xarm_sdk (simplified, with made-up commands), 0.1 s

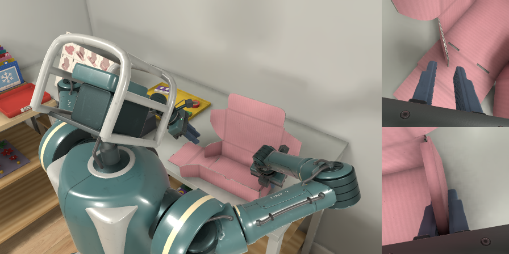R 530 -155 26, 43 3 -90, 9 -100 1, 9. L 487 151 106, 44 -47 -76, -82 -56 -13, 24. Base. Camera -253 -480 882, 60 53 -60, 65 -76 -2
right.set_servo_cartesian([530.1, -154.8, 26.4, 179.6, -25.4, 5.4])
right.set_gripper_position(72)
left.set_servo_cartesian([487.2, 150.6, 105.6, -170.3, -39.4, -61.8])
left.set_gripper_position(188)
base.move(0.0, 0.0, 0.0)

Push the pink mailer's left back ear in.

right.set_servo_cartesian([531.0, -154.5, 15.4, 179.6, -25.7, 5.4])
right.set_gripper_position(61)
left.set_servo_cartesian([489.8, 149.8, 104.2, -170.5, -39.3, -61.7])
base.move(0.1, 0.0, 0.0)
